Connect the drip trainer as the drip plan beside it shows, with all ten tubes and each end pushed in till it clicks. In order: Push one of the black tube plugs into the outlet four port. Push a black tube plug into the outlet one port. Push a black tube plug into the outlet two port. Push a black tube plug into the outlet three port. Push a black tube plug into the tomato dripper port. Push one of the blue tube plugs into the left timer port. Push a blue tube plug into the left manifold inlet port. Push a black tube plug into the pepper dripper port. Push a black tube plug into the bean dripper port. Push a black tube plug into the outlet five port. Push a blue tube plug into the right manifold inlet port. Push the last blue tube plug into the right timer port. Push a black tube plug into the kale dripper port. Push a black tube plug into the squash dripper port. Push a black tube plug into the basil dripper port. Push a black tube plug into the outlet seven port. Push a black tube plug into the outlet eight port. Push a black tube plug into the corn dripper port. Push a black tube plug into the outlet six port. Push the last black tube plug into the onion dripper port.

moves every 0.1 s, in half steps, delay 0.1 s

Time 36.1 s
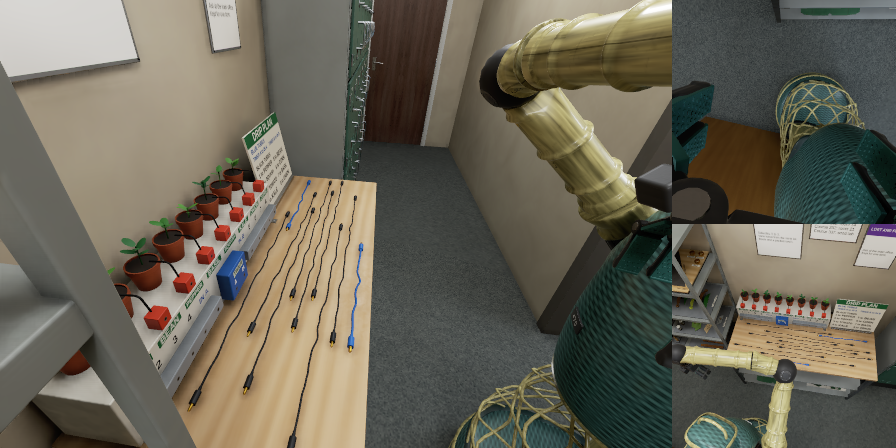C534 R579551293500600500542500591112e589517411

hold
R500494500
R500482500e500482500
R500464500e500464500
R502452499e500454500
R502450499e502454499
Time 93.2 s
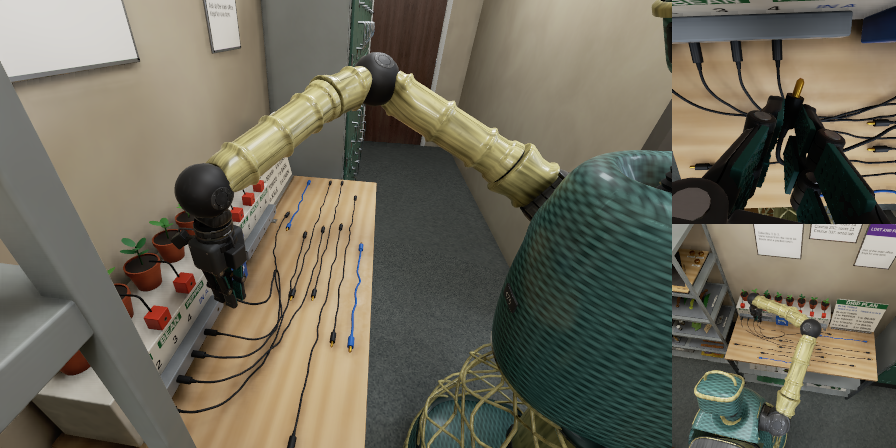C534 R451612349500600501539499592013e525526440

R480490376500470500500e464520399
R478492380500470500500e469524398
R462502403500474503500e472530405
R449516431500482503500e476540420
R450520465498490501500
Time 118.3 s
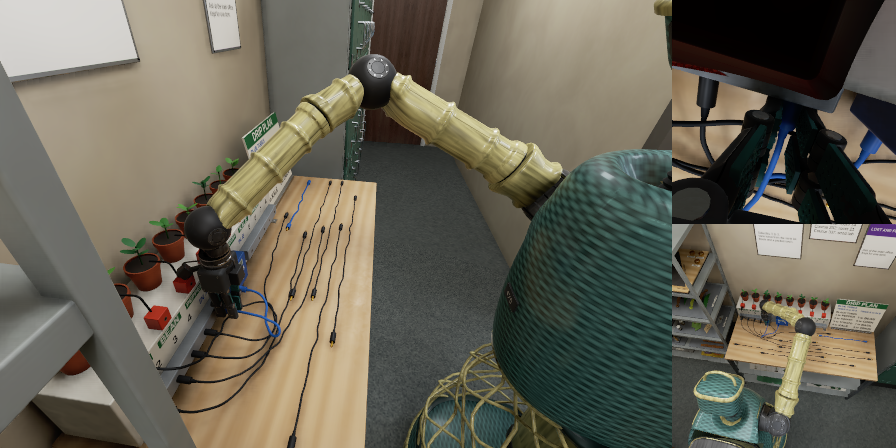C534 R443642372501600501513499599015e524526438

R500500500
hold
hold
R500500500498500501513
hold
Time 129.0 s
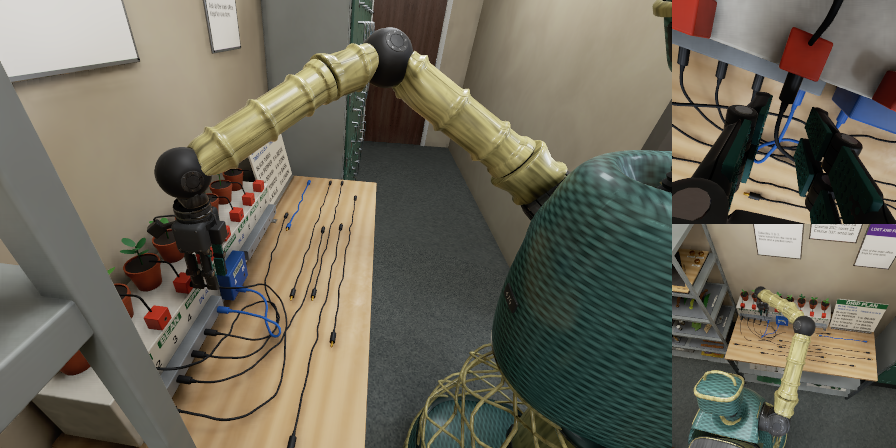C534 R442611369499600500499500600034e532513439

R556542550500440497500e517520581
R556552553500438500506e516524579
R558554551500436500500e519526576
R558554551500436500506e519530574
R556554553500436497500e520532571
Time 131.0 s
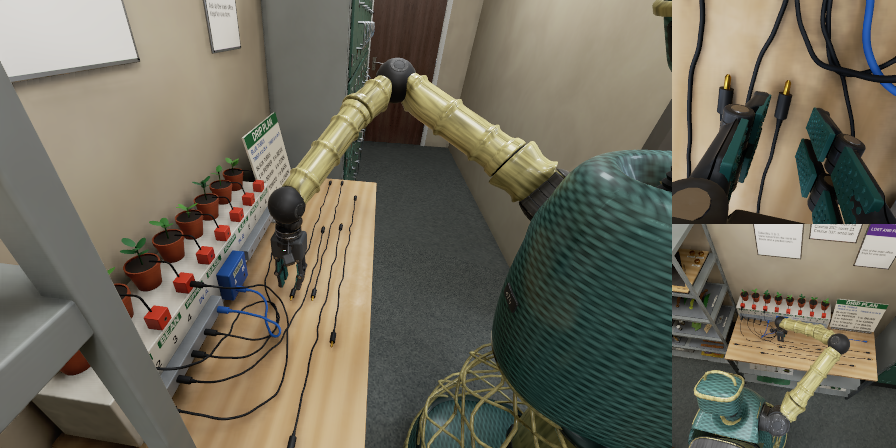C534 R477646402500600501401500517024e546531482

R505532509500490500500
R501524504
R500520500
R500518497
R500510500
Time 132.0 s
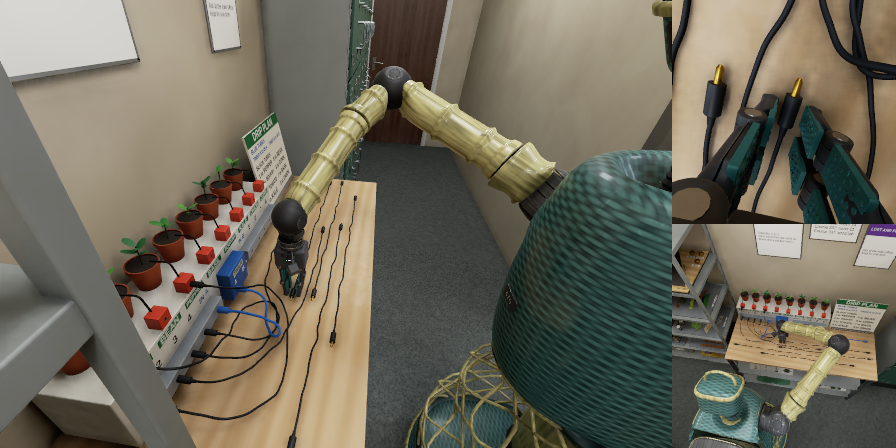C534 R477655404500600501401500511013e544536483

hold
hold
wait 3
R500480500
R500454500e515482506
R499424498e524472512
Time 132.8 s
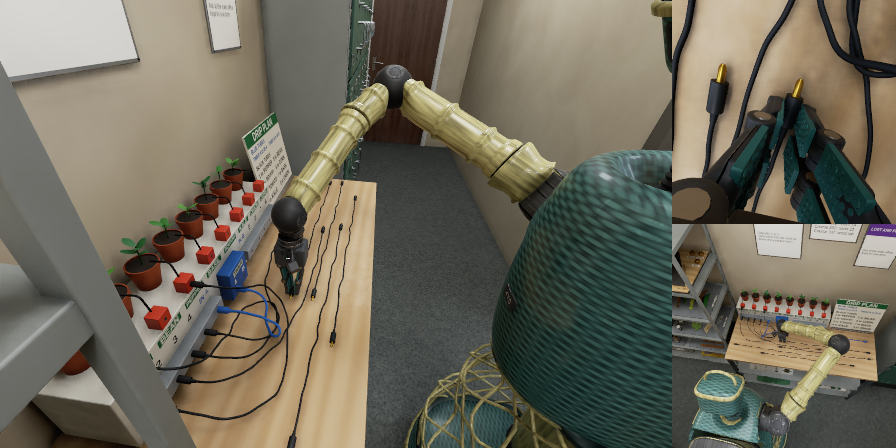C534 R477650404500600501401500512013e546534484

R500406497e530462509
R502392499e535454509
R500384497e534452504
R495384486499508498500e525450490
R487396470499520498500e512450473
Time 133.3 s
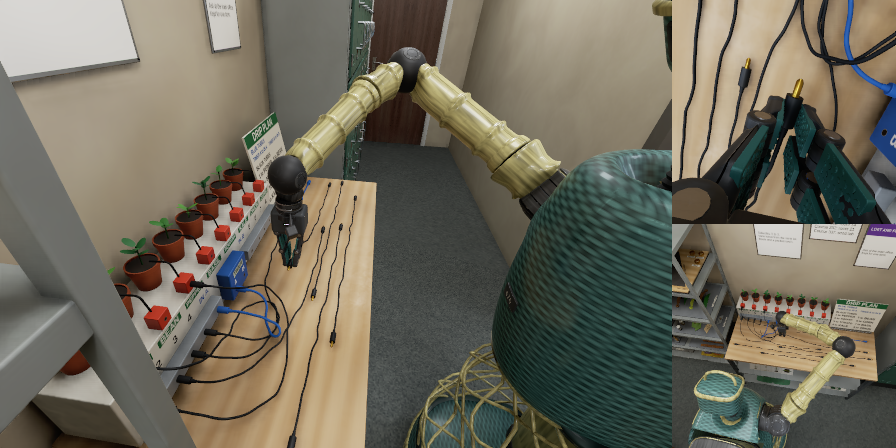C534 R477621403500600500401500514013e555522485

R475430446502540499500e484456447
R467464425502554499500e462462425
R462488415500560500500e454470414
R462496415500562500500e458474414
R465496416501562502500e460476412
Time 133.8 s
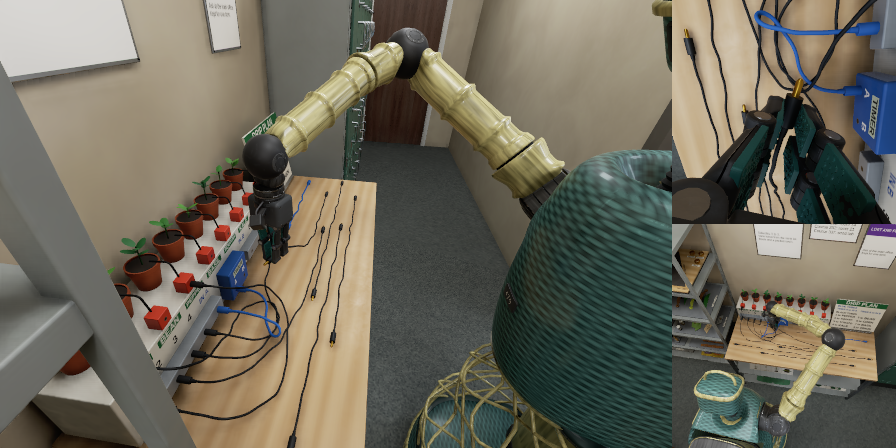C534 R469611386501600500416500553013e548514471

R465496416500560503500
R463498417498560501500
R463498417498562501500e470486409
R463496417500562500500e472488408
R463496417500560500500e475490406
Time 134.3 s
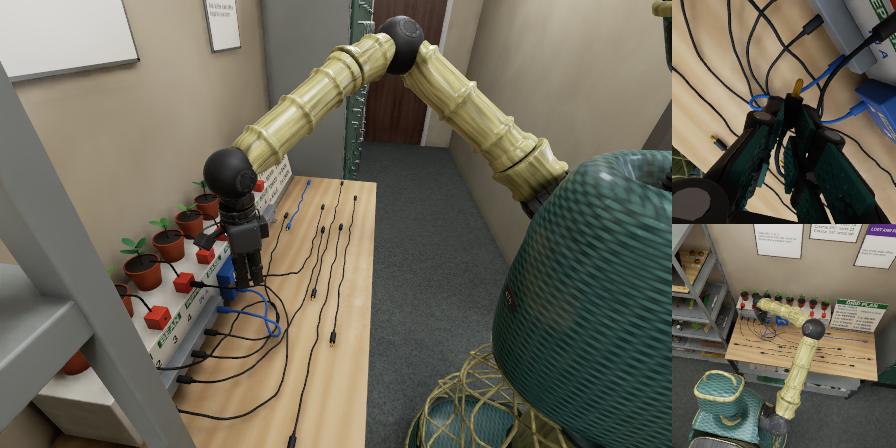C534 R459610364501600500459500591013e538508446

R463496417500560503500e478492406
R461500421500558503500e479500408
R451510440500546500500e473516420
R441524460500534500500e468532439
R447526483498518501500
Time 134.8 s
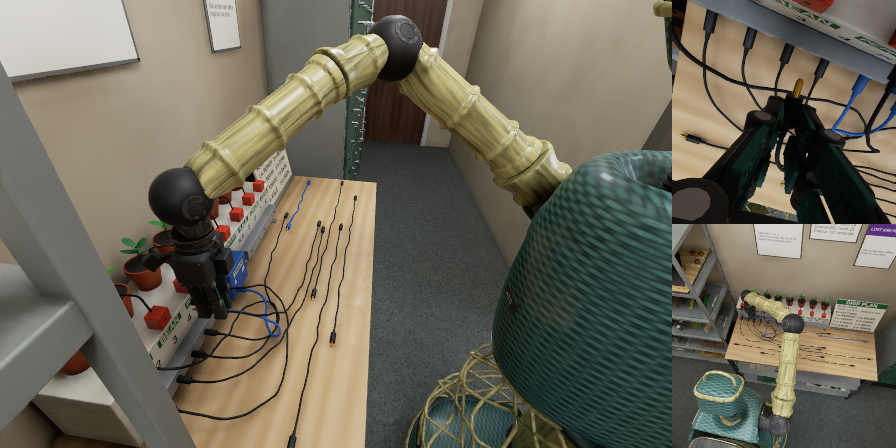C534 R447611344501600501508499600013e531508421

R463520498500506503500
R482508504
hold
R500500500
hold
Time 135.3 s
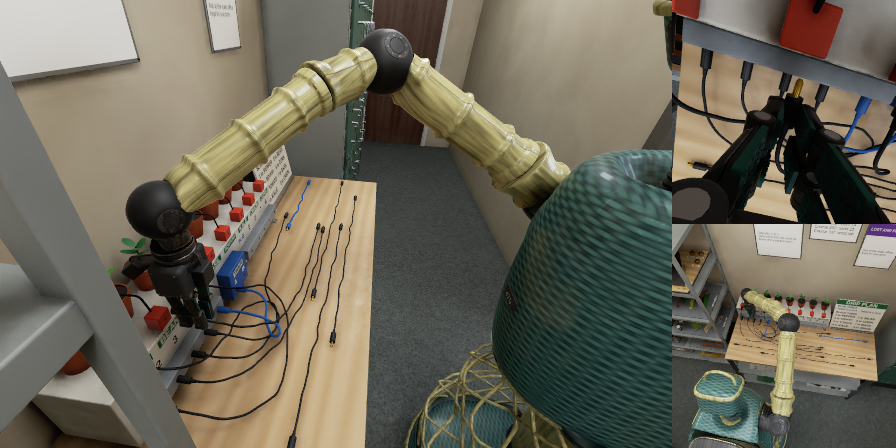C534 R440614343500600501514499599013e526514415

hold
hold
hold
R501498502
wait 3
R494504495
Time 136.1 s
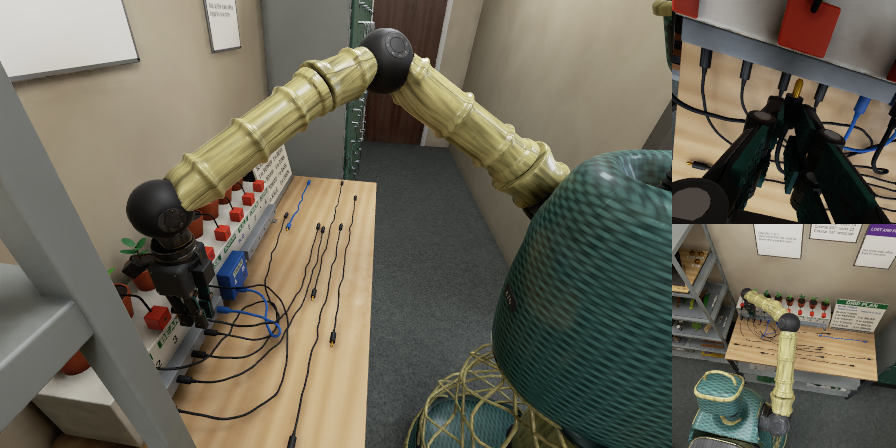C534 R440614343500600501514499599013e526513415

R487506490
R484504492
R483502498
R484500499
R484498499
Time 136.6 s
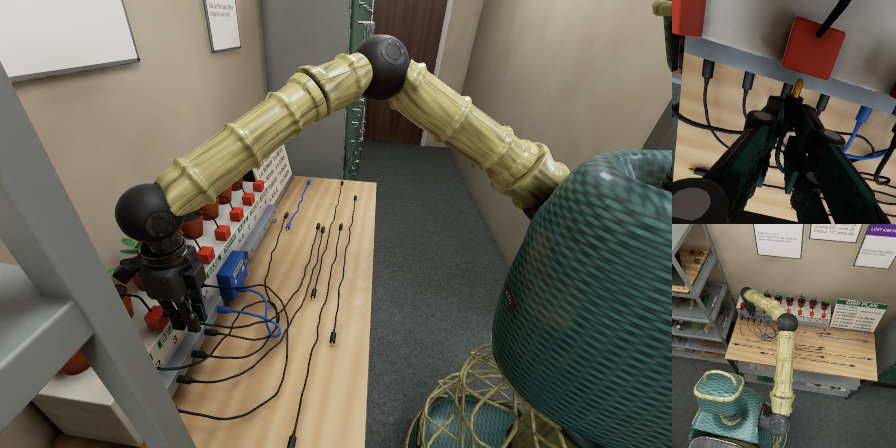C534 R436615342500600500514500599013e524516413

R483500501
R480500503
R475502504
R475502504
R478502502
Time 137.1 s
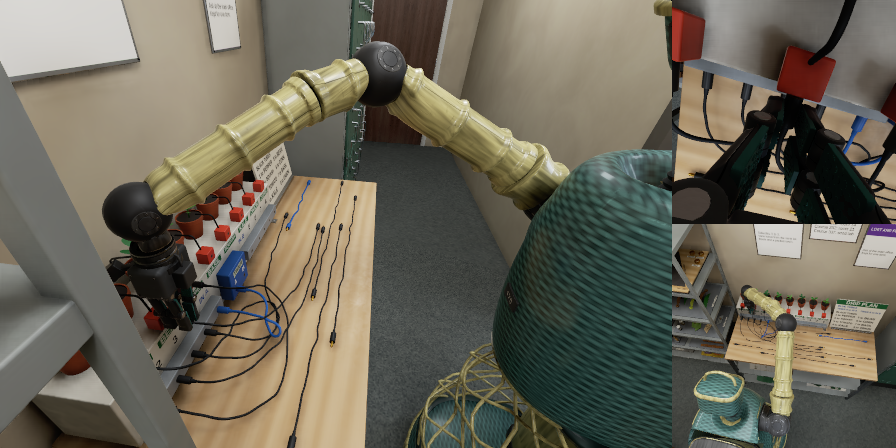C534 R432615342501600501514499599013e523519411

R488502501
R496502501e500502510
R504502499e503496513
R506502501e503494508
Re501498502
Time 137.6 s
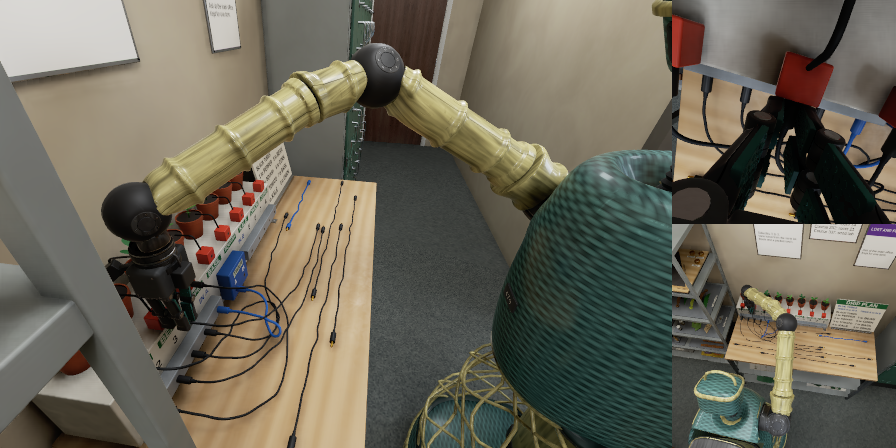C534 R432615342499600500513500599013e523519412

R504500499
hold
R504500499499500498515
hold
hold
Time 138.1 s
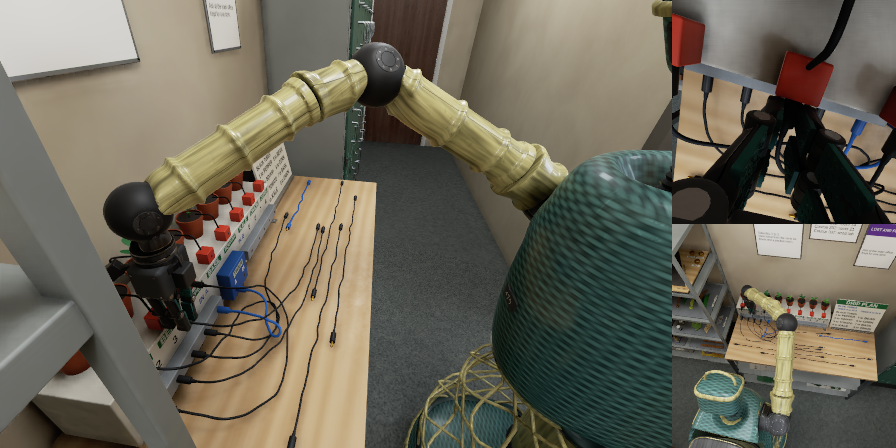C534 R433615342500600500513500599027e523519413

hold
R502496499
R510478503
R519460511500504500503
R532458541500514500500
